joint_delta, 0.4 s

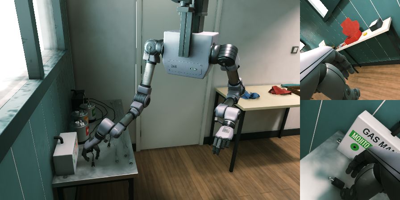R joints 9 6 68 -23 -55 61, 496 -388 48, -1 5 -100, 64 -76 -5, 34, tips 15 23 124, 23 71 125, 5 71 125, -11 40 66, -27 38 60. L joints -46 11 134 5 -32 0, 290 283 201, 32 -1 -95, -94 14 -32, 34, tips 15 -23 124, 23 -72 125, 5 -72 125, -11 -40 66, -27 -38 60. Torso joints 610. Base. Camera 1312 387 878, -83 -41 -38, -45 89 3

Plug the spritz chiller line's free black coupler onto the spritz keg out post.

R507499453490542510495t500502500i500499500m500498500r500500499l500500499 L500500500500500500501t500500500i500500500m500500500r500500500l500500500 B500500500
